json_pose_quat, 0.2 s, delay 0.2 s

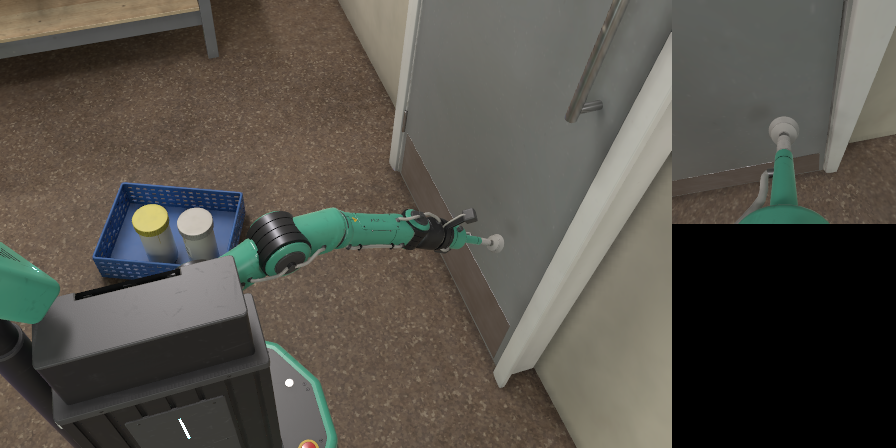R 159 -720 513, 1 -84 -54, -99 7 -12, 40. Camera -516 -104 1684, 57 -19 -80, -30 -95 2
{"arm": {"position": [0.159, -0.720, 0.513], "rotation": [0.314, 0.574, -0.662, 0.366], "gripper": 0.040}}

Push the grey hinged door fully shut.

{"arm": {"position": [0.158, -0.684, 0.529], "rotation": [0.312, 0.575, -0.664, 0.363]}}
